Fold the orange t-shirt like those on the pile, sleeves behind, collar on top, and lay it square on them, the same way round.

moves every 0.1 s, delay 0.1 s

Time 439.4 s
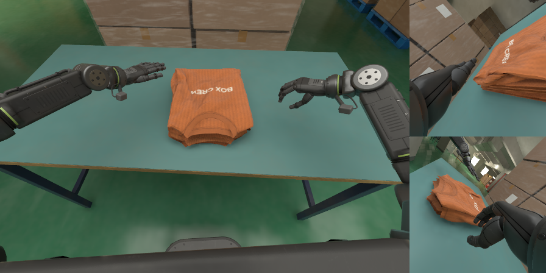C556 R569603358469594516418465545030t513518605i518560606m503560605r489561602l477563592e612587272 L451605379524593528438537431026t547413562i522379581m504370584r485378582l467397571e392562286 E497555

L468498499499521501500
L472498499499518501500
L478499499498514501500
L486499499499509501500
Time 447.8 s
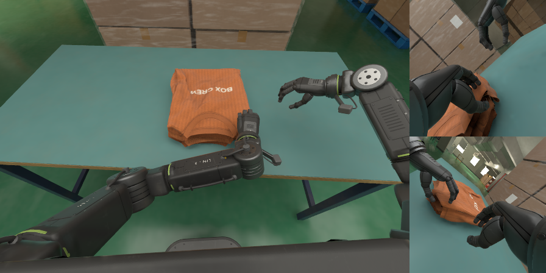C556 R569603359469594516418465545030t513518605i518560606m503560605r489561602l477563592e611587272 L538616344511582556485557419038t513486604i518435605m504436605r490435602l477433592e456606286 E497555

L499499506e500493508
L499499504e500494506
hold
hold
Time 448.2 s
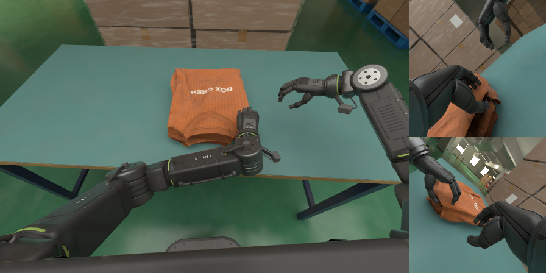C556 R569603358469594516418465545030t513518605i518560606m503560605r489561602l477563592e611587272 L538616346510582556485557419038t513486604i518435605m504436605r490435602l477433592e455604288 E497555

hold
L499500499
Lt500497500i500503500m500502500r500503500l500503500
Lt500494500m500501500r500506500l500506500e500497504
L499499500t499500500i500501500m500500501r500503500l500502500
Lt500497500i500502500m500501500r500503500l500502500
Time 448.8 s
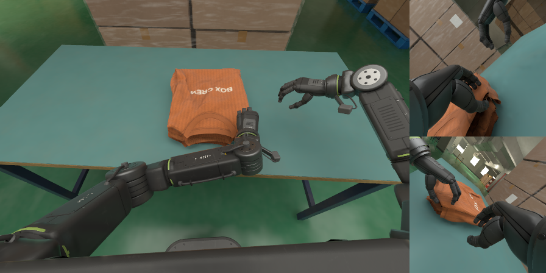C556 R569603359469594516418465545030t513518605i518560606m503560605r489561602l477563592e611587272 L538616346511582556485557419034t513484604i517437605m504437605r490437602l477436592e455603289 E497555

Lt501489498i500507499m500504499r500504500l500504500
L499499499t501482496i500510498m500506499
Lt502478493i500512497m500507498r500504500l500504500e501497503
L499499500t501485495i500509498m500506499r500504500l500504500
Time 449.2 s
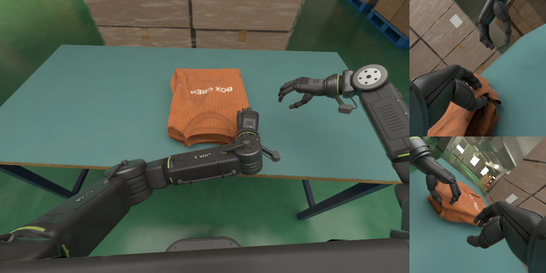C556 R569603358469594516418465545030t513518605i518560606m503560605r489561602l477563592e611587272 L538616346511582556485557419019t514474603i517444604m504440604r490442602l477441592e455602289 E497555

Lt501490496i500507498m500506499r500504500l500504500e500493506
L499499501t500496499i500505499r500504500l500504500
L499499501t501491497i499509498m500505500r500504500l500504500
L499499501
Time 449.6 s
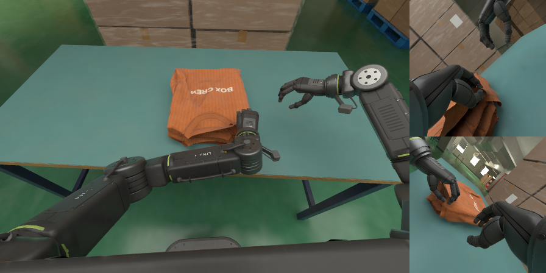C556 R569603358469594516418465545030t513518605i518560606m503560605r489561602l477563592e611587272 L538616347511582556485557419001t514462599i518449603m504447603r490447602l476445592e455601291 E497555

L499499501t502485493i499513496m500506499r500503500l501503500
L499499501t502482491i500515494m500507498r500504500l501504500
L499499501t502485492i500514495m500505498
Lt501488495i500513496m500504499r500503500l500503500
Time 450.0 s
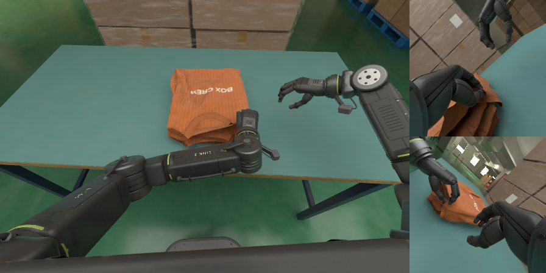C556 R569603358469594516418465545030t513518605i518560606m503560605r489561602l477563592e611587272 L538616348511582556485557419000t514461600i517449604m504451604r490451602l477449592e455601291 E497555

Lt500492497i499511497r500503500l500502500
Lt500494498i499510497m500503500l500502500
Lt501489496i499512496m500504499r500502500l500502500
L499499500t501488495i499513496r500502500
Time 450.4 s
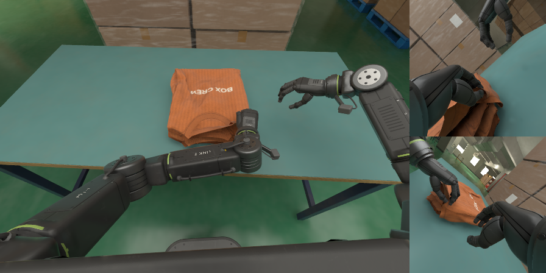C556 R569603358469594516418465545030t513518605i518560606m503560605r489561602l477563592e611587272 L538616348511582556485557419000t514462601i518450605m503452605r490455603l477453592e455600291 E497555

Lt503478487i499519492m501508496
Lt503475484i498521490m501509496r500502500l500502500
Lt504474484i500522490
Lm500509496
hold
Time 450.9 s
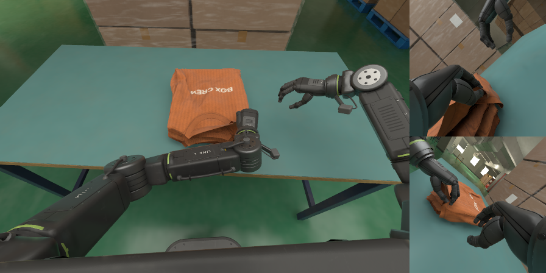C556 R569603358469594516418465545030t513518605i518560606m503560605r489561602l477563592e611587272 L538616348511582556485557419000t515460601i518450606m504454604r490456603l477455592e455600291 E497555

Lt503475484i498523489m500508496r500502499l500501500
Li498524489
hold
Lm501508497r500501500
Ll500501500
hold
Lt503474484m500508496
Lr500501500
Lt503474483i499525489
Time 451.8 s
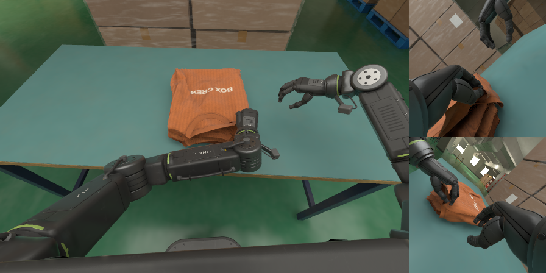C556 R569603358469594516418465545030t513518605i518560606m503560605r489561602l477563592e611587272 L538616348511582556485557419000t515459601i517449606m503455604r489458602l477457592e455600291 E497555

hold
Lm501509496l500501500
Li499526488r500501500
hold
L499495499t503474483e500495505
L498490500500501500500e498492508
L497483501500502500500r500501500e496493507
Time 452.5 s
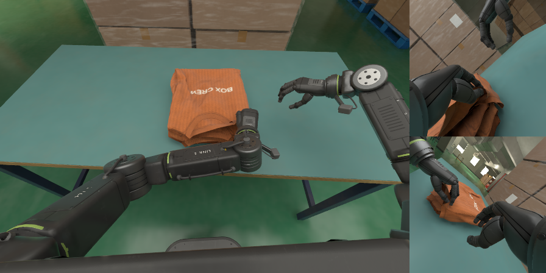C556 R569603358469594516418465545030t513518605i518560606m503560605r489561602l477563592e611587272 L538615348511582556485557419000t515459601i518450607m502457604r489459603l477458592e455600292 E497555

L494477502500503500500e494494506
L493473503500504500500
L491473504500505500500
L489474505500506500500
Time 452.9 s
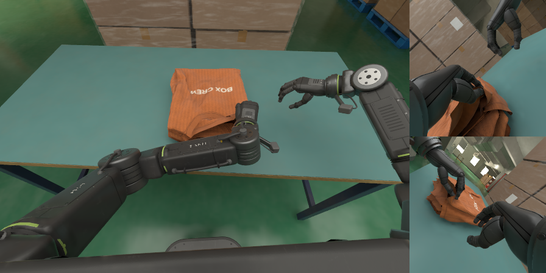C556 R569603358469594516418465545030t513518605i518560606m503560605r489561602l477563592e611587272 L537607349513582556482557420000t515459601i518450607m503457604r489460603l477458592e452597294 E497555

L486475506500507500500
L483477507500508500500
L481477507500508500500
L480479508499508500500
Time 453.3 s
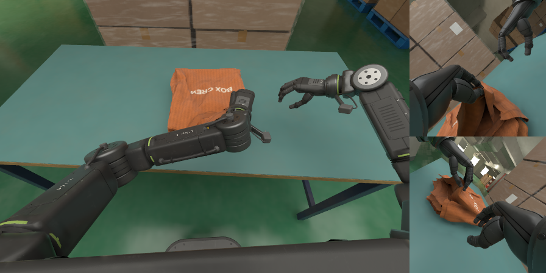C556 R569603358469594516418465545030t513518605i518560606m503560605r489561602l477563592e611587272 L532599352517582554475557422000t515459601i518450607m503457604r489460603l477458592e446594297 E497555

L479480509499508500500e473484508
L479482509499509501500
L478483510498509501500
L478484510497510501500
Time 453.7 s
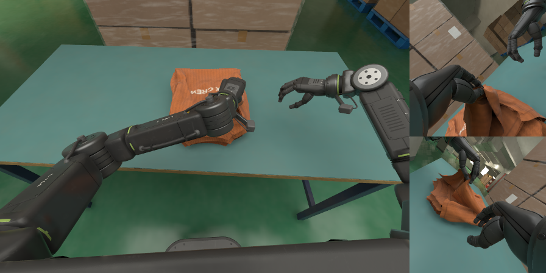C556 R569603358469594516418465545030t513518605i518560606m503560605r489561602l477563592e611587272 L526593355522583551467556424000t515459601i518449607m503457604r489460603l477458592e437589299 E497555

L477485511497510501500t503474483i498526488
L476486512497510502500
L475487512497510502500l500501500
L478489511498509501500
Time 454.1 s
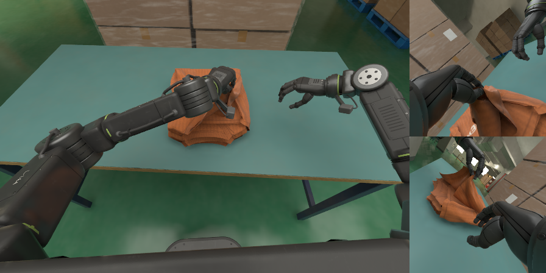C556 R569603358469594516418465545030t513518605i518560606m503560605r489561602l477563592e612587272 L518588359526585545457552426000t515458601i518450607m503457604r489460603l477458592e427583300 E497555

L482492508498507501500
L488495505
L494497502499502500500
L497499500
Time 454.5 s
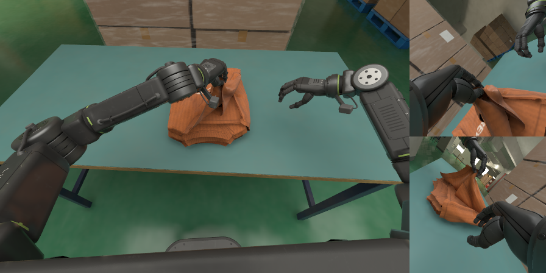C556 R569603358469594516418465545030t513518605i518560606m503560605r489561602l477563592e612587272 L513586362528587541450550429000t515458601i518450607m503457604r489460603l477459592e420578300 E497555

hold
Lm502508496
hold
hold
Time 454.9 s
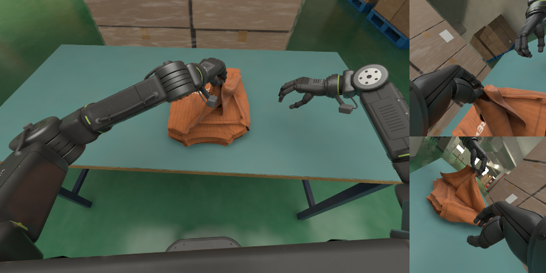C556 R569603358469594516418465545030t513518605i518560606m503560605r489561602l477563592e612587272 L513586362529587541450550429000t515458601i518450607m504457604r489460603l477459592e420578300 E497555

hold
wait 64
R494498499500498499500i500501500m500501500 L499498499500501500500
R487497499499496497500t500499500r500501500l500501500e499493509 L498498499
R479496499498493495500e498489514 L496497500500502500500
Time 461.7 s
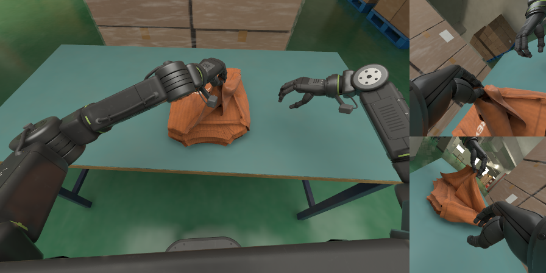C556 R569603358470594516417466544030t513518605i518560606m503560605r489561602l477563592e611587272 L513586362529587541450550429000t516459602i519450607m505457605r489460603l477459592e420578300 E497555

R473496499498491494500i500501500m500502500r500501500l500502500e497486518 L494497501501503500500
R469496499498490493500t500499500e494487521 L493496502501503500500
R468496499498489493500t500499500i500501500r500501500e492487523 L493496503500503499500
R468498499497489493500e491487524 L493496503500503499500
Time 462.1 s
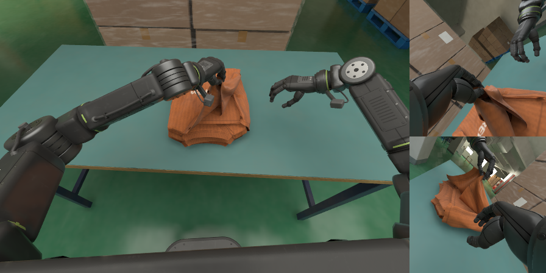C556 R561603358475596511411472537032t513517605i518562606m503562605r489562602l477564592e611583277 L511585362530587540448550431000t516459602i519450607m505457605r489460603l477459592e418577300 E497555

R469499499497489493500t500499500i500501500r500501500e489488524 L492496503500503500500
R468502499498490493500e488489523 L491496504500504500500
R467504499499491492500t500499500m500501500r500501500l500501500e486490523 L489495506500504500500
R467508499499491492500e485490522 L489495507500504500500
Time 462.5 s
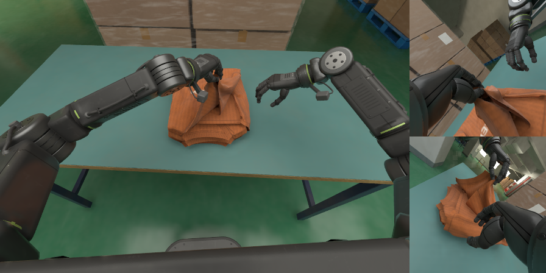C556 R550603358482598505405481526034t513516605i518563606m503563605r489563602l477565592e608579285 L509584364531587539445550433000t516459602i519450607m505457605r489460603l477459592e416574300 E497555

R468511498498491492500t500499500i500501500e484491522 L489495507500503500500
R473515498498491493500e485491520 L491496505500503500500
R478517499499492493500e486493517 L494497503500503500500
R485521499500494494500e487498513 L497497501
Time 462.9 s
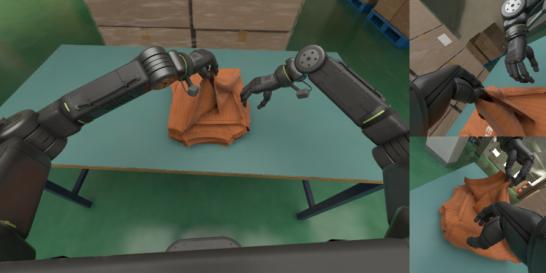C556 R540606358491600501402491515036t513515605i518563606m503564605r489564602l477565592e603575292 L506582366533587537443550435000t516459602i519450607m505457605r489460603l477459592e413571299 E497555

R489524499500496496500e489504507
R494524499
R496519499
R499511499
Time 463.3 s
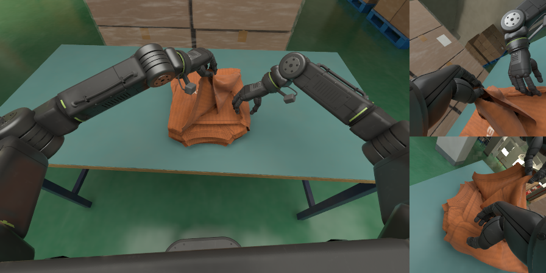C556 R536615358497600500401497510036t513515605i518564606m503564605r489564602l477566592e599576295 L505582367534587537441550436000t516459602i519450607m505457605r489460603l477459592e413570299 E497555

Lt502473482
hold
hold
R499499498
hold
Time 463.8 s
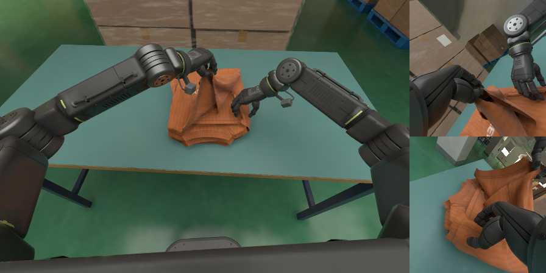C556 R536618358497600500401497510036t513515605i518564606m503564605r489564602l477566592e599577295 L505582367534587537442550436000t516459602i519450607m505456605r489460603l477459592e413570299 E497555

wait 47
R499500499t500501500i500499500r500497500l500497500
R498501499t501511498i499493499m501497500r500494500l500494500
Rt502524494i499487497m501494499
Rt504535486i499481494m500490497r500496500l500496500
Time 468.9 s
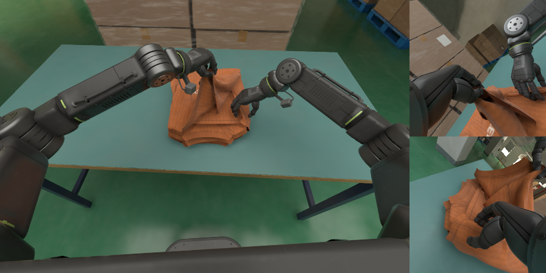C556 R535618358497600500401497510032t513518604i518562605m503563605r489561602l477563592e599577295 L505582367534587537442550436000t515459602i519450607m505456605r489460603l477459592e413570299 E497555

R499500499t503528487i500484495m500490497r500496500l500496500
Rt502517492i500489497m500492498r500495500l500495500
R498500499t501510496i500490497r500495500l500495500
Rt502512494i499487495m500494499r500495500l500495500
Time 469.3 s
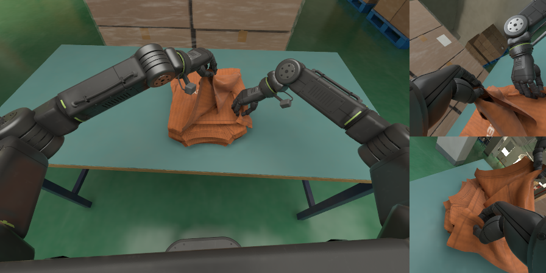C556 R535618358497600500401497510000t514541598i518551603m503554603r489555602l477557592e599577295 L505582367534587537442550436000t515459602i519450607m505456605r489460603l477459592e413570299 E497555

Rt501511495i499487496r500496500l500496500
Rt502513493i500485495m500493498r500497500
Rt502514493i500484495r500497500l500498500
Rt503516491i500483493m501492498l500498500
